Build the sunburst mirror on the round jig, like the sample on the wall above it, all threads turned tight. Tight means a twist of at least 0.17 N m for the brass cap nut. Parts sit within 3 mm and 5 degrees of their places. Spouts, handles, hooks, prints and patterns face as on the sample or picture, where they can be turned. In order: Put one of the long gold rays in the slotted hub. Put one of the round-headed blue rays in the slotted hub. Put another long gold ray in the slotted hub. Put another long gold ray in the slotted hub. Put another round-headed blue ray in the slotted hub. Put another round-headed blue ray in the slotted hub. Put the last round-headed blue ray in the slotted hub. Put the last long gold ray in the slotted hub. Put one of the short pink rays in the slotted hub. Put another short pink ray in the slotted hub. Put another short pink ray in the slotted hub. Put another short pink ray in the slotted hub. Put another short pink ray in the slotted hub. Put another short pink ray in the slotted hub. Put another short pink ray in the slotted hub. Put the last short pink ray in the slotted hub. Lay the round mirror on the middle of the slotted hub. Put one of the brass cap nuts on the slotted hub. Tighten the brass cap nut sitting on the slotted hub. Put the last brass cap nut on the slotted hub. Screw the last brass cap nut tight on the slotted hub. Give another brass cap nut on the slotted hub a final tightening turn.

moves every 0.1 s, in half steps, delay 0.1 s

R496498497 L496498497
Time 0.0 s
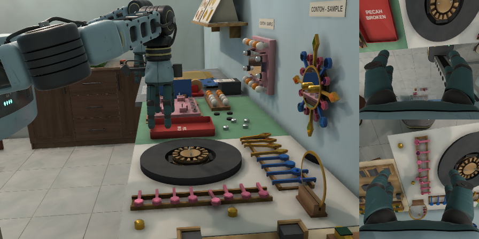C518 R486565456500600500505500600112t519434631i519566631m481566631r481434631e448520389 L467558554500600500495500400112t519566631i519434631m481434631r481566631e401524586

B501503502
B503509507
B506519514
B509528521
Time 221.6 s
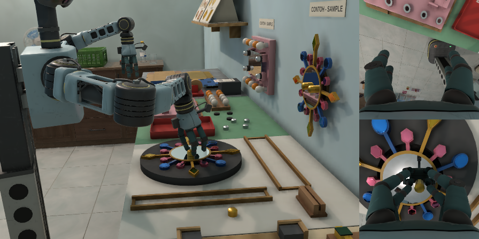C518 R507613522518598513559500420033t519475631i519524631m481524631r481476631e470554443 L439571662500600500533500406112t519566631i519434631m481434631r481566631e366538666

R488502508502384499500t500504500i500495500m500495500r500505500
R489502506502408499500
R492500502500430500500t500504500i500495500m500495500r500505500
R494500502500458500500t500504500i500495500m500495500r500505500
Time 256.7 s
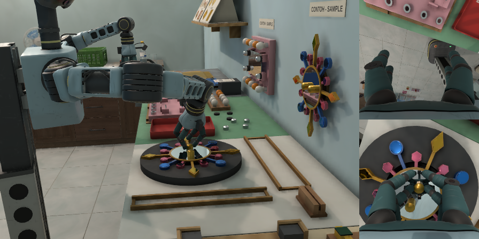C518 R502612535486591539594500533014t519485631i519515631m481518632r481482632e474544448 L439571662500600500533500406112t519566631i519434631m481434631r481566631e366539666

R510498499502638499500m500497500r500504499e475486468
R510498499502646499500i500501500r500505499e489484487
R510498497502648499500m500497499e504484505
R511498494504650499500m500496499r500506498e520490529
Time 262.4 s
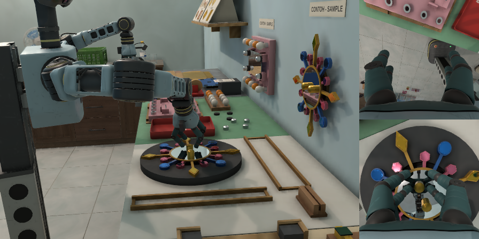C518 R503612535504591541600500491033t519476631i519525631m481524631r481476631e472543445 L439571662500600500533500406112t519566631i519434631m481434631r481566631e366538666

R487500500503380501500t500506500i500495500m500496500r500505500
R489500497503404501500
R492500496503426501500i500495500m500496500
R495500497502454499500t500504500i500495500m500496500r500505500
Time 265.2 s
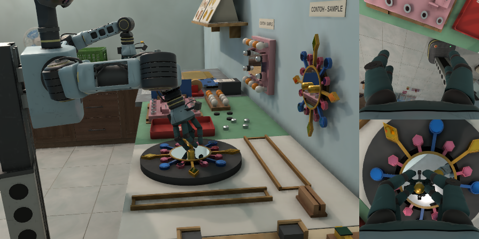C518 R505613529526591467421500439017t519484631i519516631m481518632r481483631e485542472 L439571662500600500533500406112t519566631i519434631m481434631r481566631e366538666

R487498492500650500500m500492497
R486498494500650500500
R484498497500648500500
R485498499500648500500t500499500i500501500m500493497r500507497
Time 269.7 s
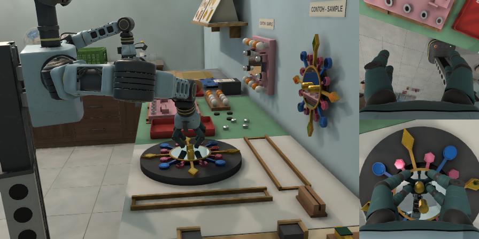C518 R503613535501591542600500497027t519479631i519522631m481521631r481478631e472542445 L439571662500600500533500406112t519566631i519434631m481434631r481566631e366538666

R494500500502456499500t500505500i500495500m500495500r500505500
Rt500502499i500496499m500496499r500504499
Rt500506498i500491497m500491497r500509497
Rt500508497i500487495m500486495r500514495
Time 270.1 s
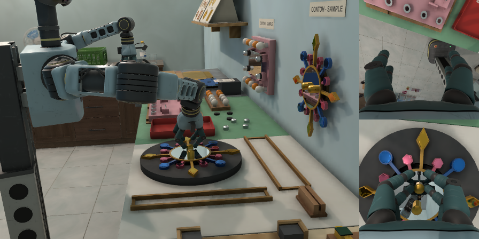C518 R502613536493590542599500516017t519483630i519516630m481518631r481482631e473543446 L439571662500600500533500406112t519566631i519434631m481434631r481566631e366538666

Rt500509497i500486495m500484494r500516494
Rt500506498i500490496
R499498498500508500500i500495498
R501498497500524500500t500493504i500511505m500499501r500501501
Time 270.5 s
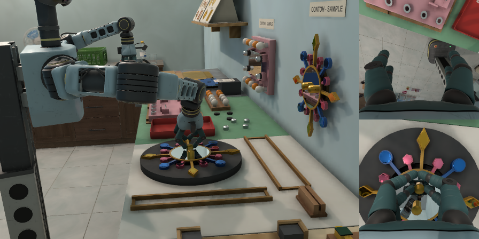C518 R502613536494590542599500515000t519491628i519505626m481517631r481483630e473543446 L439571662500600500533500406112t519566631i519434631m481434631r481566631e366538666

R503498497500548500500
R506498498500572500500t500494503
R508498498500596500500m500497500
R509498495500618500500m500496499
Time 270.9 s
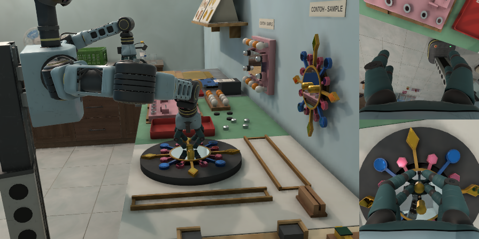C518 R504613535512591540596500472015t519484631i519515631m481519632r481481632e471543444 L439571662500600500533500406112t519566631i519434631m481434631r481566631e366538666

R508498493500634500500t500498500i500503500m500497499r500502499
R508498493502640499500i500502500e526490536
R508498491501644497500m500498499r500503499
R507498489501644497500m500498498r500503499
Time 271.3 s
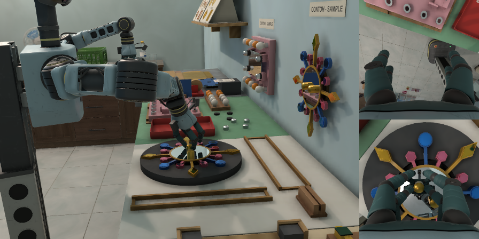C518 R506613534534591524557500418019t519483631i519517631m481518632r481481632e474541448 L439571662500600500533500406112t519566631i519434631m481434631r481566631e366537666

R505498488499646498500
R502498487499646498500e548502596
R496498487499644498500e542504598
R493498485499644498500r500504498e534506592
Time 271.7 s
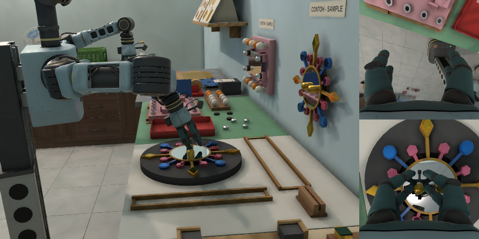C518 R507613531540591487469500405019t519482631i519518631m481519631r481482632e482542462 L439571662500600500533500406112t519566631i519434631m481434631r481566631e366538666

R489498487499644498500m500497499
R488500489500644500500
R487500492498636501500
R487500494500624500500
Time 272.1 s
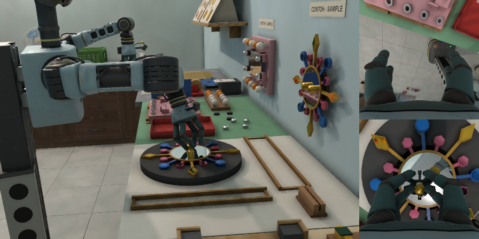C518 R505613529522591464414500449019t519482631i519518631m481519631r481482631e485545474 L439571662500600500533500406112t519566631i519434631m481434631r481566631e366538666

R488498495500604500500m500495499
R491498497500582500500
R492500496500556500500r500503500
hold
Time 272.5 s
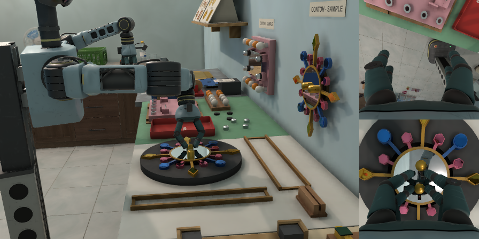C518 R503613528501591458400500498019t519482631i519518631m481518631r481482631e486547478 L439571662500600500533500406112t519566631i519434631m481434631r481566631e366538666

R497500497500512500500m500495499
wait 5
R499500496m500495499
hold
hold
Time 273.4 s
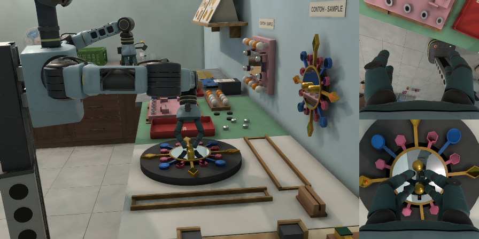C518 R503613528499591458400500503018t519483631i519517631m481518631r481482631e486548478 L439571662500600500533500406112t519566631i519434631m481434631r481566631e366538666

Rt500504499i500495498m500493498r500506498
Rt500511496i500484494m500484494r500516494
Rt500518492i500474487m500473487r500527487
Rt500518490i500472484m500468482r500532483
R497500497500506500500t500493503i500509504m500498500r500502500
R497500497500516500500t500492504m500497500r500502501
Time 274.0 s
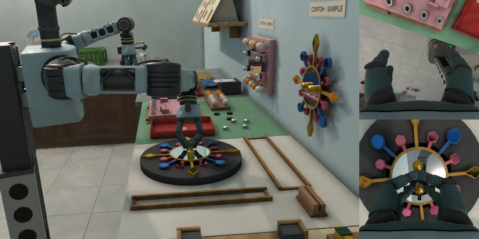C518 R503613528499591457400500503000t519493627i519504626m481517631r481484631e486548478 L439571662500600500533500406112t519566631i519434631m481434631r481566631e366538666

R495500497500532500500t500492504i500512505
R495502497500548500500r500505500e502490508
R493502498500554500500t500499500i500503501m500495499
R496500499500550500500m500494499r500507499
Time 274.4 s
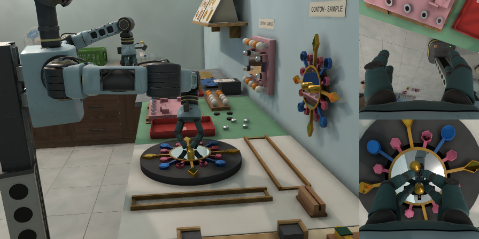C518 R502613528491590458402500522014t519485631i519515631m481518632r481482632e486547479 L439571662500600500533500406112t519566631i519434631m481434631r481566631e366538666

R496500501500536500500m500493498r500506498
Rr500507498
Rm500492497
Rm500491497r500507497
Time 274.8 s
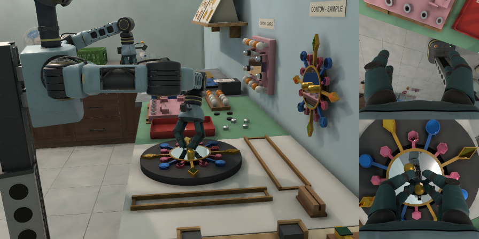C518 R501613528483590461409500540014t519485631i519515631m481518632r481483632e486547479 L439571662500600500533500406112t519566631i519434631m481434631r481566631e366538666

hold
Rm500490497r500508497
R499500498502502499500
R499500498502510499500m500489496r500509497
R498500501502520499500e502494499
R496500501500536500500m500488495r500510496
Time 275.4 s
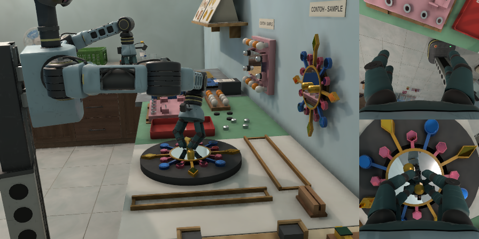C518 R501613528481591462411500545014t519485631i519515631m481518632r481483632e486547478 L439571662500600500533500406112t519566631i519434631m481434631r481566631e366538666

R496500501500548500500
R494500502500562500500m500488495r500510496
R494498502500572500500m500487495r500511496
R494498502500580500500
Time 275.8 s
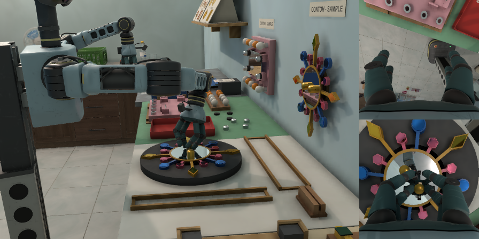C518 R501613529472591468425500566014t519485631i519515631m481517631r481483631e486547477 L439571662500600500533500406112t519566631i519434631m481434631r481566631e366538666

R494498502500580500500r500512496
R495500504500576500500m500486495
R497498503500566500500m500485495r500513496
R499500504500554500500
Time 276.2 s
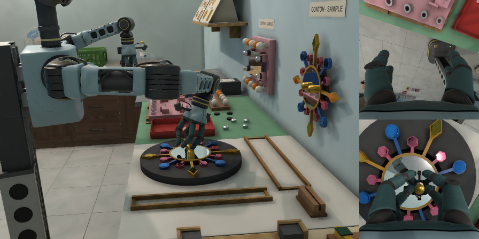C518 R499613530461590483461500592014t519485631i519515631m481518632r481483631e485549472 L439571662500600500533500406112t519566631i519434631m481434631r481566631e366538666

R503500503500540500500m500484494
R503500501502524499500r500513496
Rm500483494
hold
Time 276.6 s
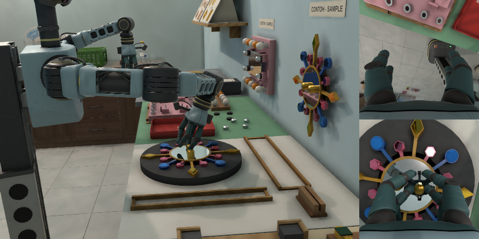C518 R499613531458590492482500598014t519485631i519515631m481517632r481483632e484549470 L439571662500600500533500406112t519566631i519434631m481434631r481566631e366538666

Rm500483493r500514495
R501500497500500500500m500482493
Rr500515495
hold
Rm500481492
Rt500491500i500509500m500491494r500505496
Rm500492494r500504496
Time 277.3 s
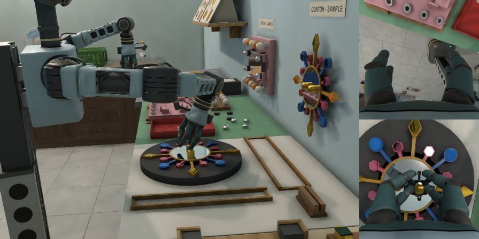C518 R499613531458590493483500599014t519485631i519515631m481517632r481483632e484549470 L439571662500600500533500406112t519566631i519434631m481434631r481566631e366538666

Rt500492500m500494494r500502496
Rm500495495r500501497
Rm500496497r500501498
Rm500497498r500500499
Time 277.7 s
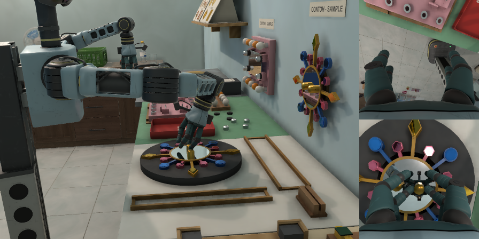C518 R499613531458590493483500599032t519476631i519524631m481518628r481482629e484549470 L439571662500600500533500406112t519566631i519434631m481434631r481566631e366538666

R499496496499492498500m500499499r500499500
R499496496499478498500m500499500r500498500
R500496494500458500500m500500501r500496501
R501498491500436500500m500501501r500495502
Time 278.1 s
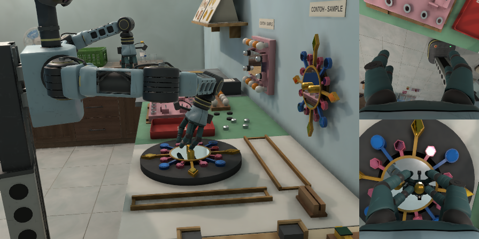C518 R500613531460590487469500595032t519476631i519524631m481519629r481479629e485549471 L439571662500600500533500406112t519566631i519434631m481434631r481566631e366538666

R501498491500414500500m500502501
R503500491500394500500m500503501
R503498491500388500500m500503501
R506498492500392500500m500503501
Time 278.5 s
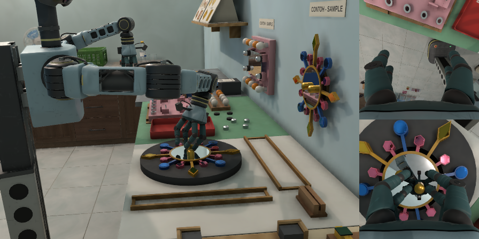C518 R501613529471591469427500568032t519476631i519524631m481521630r481476631e486548477 L439571662500600500533500406112t519566631i519434631m481434631r481566631e366538666

R504498494499408498500t500504500i500495500m500497501r500504500
R504500494499428498500m500497501
R503502497500452500500t500504500
R501502497500474500500t500504500i500496500m500497500r500504500
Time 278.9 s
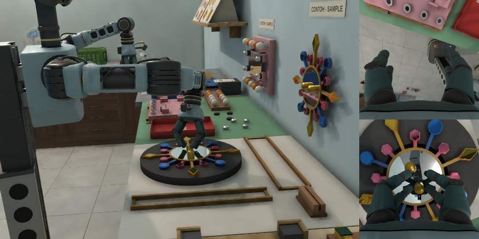C518 R502613528488591459404500529025t519479631i519520631m481520631r481480631e486547479 L439571662500600500533500406112t519566631i519434631m481434631r481566631e366538666

Rt500503499i500495499m500495499r500504499
Rt500506498i500490497m500489497r500510497
Rt500509497i500485494m500484494r500515495
Rr500515495
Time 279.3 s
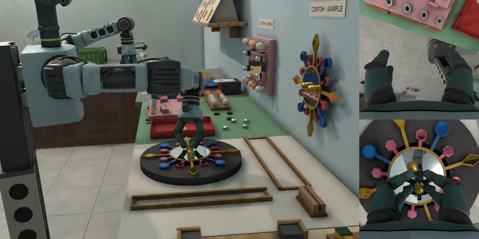C518 R502613528490591459403500524010t519486629i519512629m481518631r481482630e486546479 L439571662500600500533500406112t519566631i519434631m481434631r481566631e366538666

Rt500508497i500488494m500481492r500518493
Rt500513493i500481488m500468482r500531483
Rt500517490i500477484m500461475r500538476
Rt500511494i500485491m500468482r500531483
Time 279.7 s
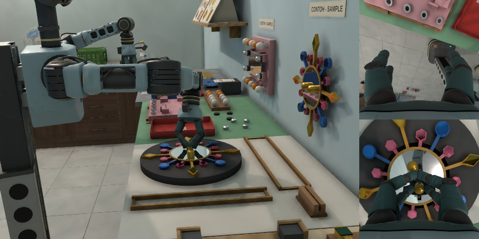C518 R502613528490591459403500524000t519492627i519502624m481517630r481483630e486547479 L439571662500600500533500406112t519566631i519434631m481434631r481566631e366538666

Rt500504498i500494497m500476488r500522489
Rt500497501i500504502m500486494r500513495
Rt500491503i500513505m500495498r500503499
Rt500490503i500514505m500498499r500501499
Rt500497501i500505501m500490496r500509497
Rt500513494i500482490m500472486r500528487
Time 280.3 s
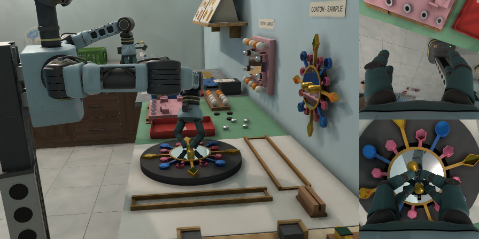C518 R502613528490591459403500525014t519483629i519513629m481518631r481481630e486546479 L439571662500600500533500406112t519566631i519434631m481434631r481566631e366538666

Rt500526486i500465475m500458472r500541473
Rt500524485i500466474m500456468r500543469
Rt500515491i500478484m500459472r500540473
Rt500509495i500486491m500466480r500533481
Rt500503499i500494497m500473487r500525488
Rt500497501i500503501m500482492r500517493
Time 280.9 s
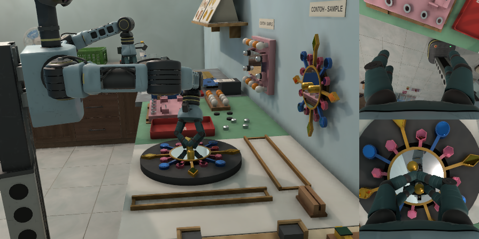C518 R502613528490591459403500524000t519491626i519502623m481517630r481483630e486547479 L439571662500600500533500406112t519566631i519434631m481434631r481566631e366538666

Rt500491504i500512505m500492498r500507498
Rt500488504i500517506m500498499r500501500
Rt500496502i500506503m500489496r500510497
Rt500513494i500483491m500471485r500528486
Rt500527485i500464474m500457470r500542471
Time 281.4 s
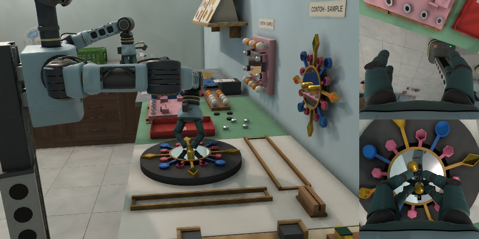C518 R502613528490591459403500525015t519482630i519513628m481518631r481482630e486546479 L439571662500600500533500406112t519566631i519434631m481434631r481566631e366538666

Rt500525485i500466474m500456468r500543469
Rt500515491i500479484m500459471r500540472
Rt500509496i500488492m500466480r500533481
Rt500503498i500496497m500473486r500525487
Rt500496501i500504501m500482492r500517493
Rt500490504i500513505m500492497r500507498
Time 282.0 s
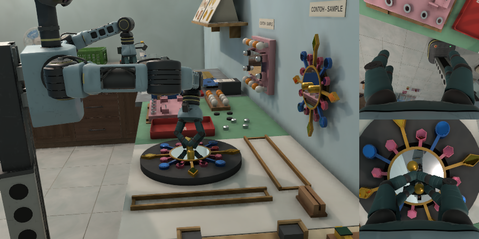C518 R502613528490591459403500524000t519491626i519502623m481517630r481483630e486546479 L439571662500600500533500406112t519566631i519434631m481434631r481566631e366538666

Rt500487505i500517507m500498499r500501500
Rt500496502i500507503m500489496r500510496
Rt500514494i500483491m500471485r500528486
Rt500528484i500464474m500457470r500542471
